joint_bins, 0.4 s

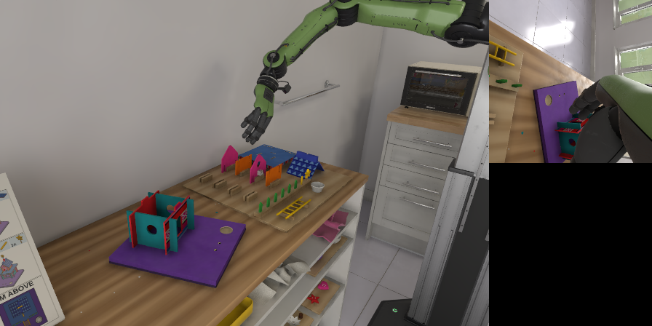R joints -46 104 72 24 41, 475 -612 1111, 37 -44 -82, 63 77 -13, 89, tips 15 -5 124, 21 99 126, 4 99 125, -12 99 122. Torso joints 885. Base. Camera 1283 -9 1439, -73 -56 -39, -61 79 3

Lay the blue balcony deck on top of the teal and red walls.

123 110 108 146 55 235 128 128 128 128 128 128 128 128 128 128 128 128 127 128 128 128
